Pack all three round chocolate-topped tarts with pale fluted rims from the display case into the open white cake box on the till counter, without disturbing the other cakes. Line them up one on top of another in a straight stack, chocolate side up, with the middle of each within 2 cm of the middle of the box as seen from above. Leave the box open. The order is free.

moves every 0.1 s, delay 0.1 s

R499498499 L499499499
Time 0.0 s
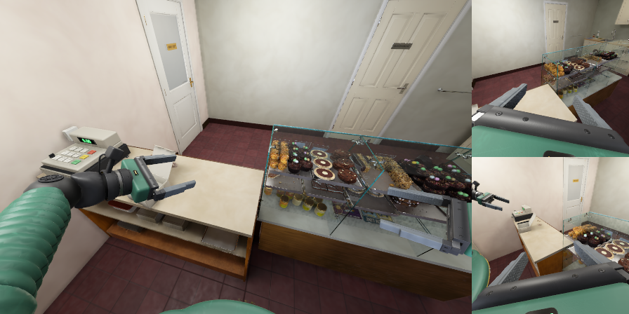C539 R603593312433536564564486575110e587554223 L460586340562541567564522427110e461547231 E510539

B502502496
B507508484
B513515469
B519521455
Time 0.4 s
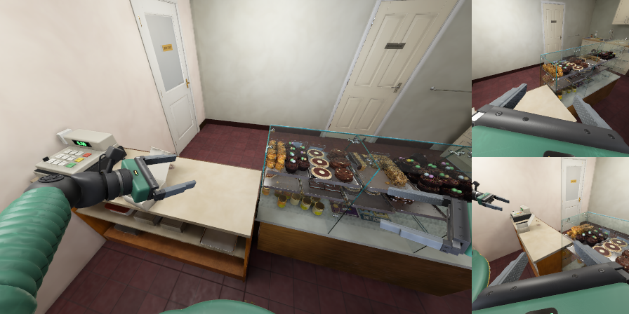C539 R602593313432536565565486575110e584554225 L459586340562541567564523427110e459547232 E510539

B524526444
L494501503 B528531436
B530533432
B531532430
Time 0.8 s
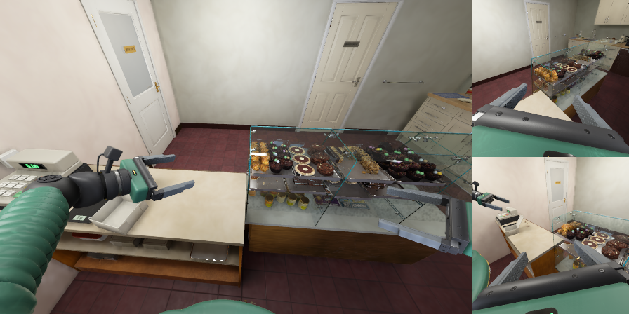C539 R602593313433536565565486575110e587553224 L459586340562541567564522427110e461546229 E510539

B530530433
B527527440
B522523449
B516518461
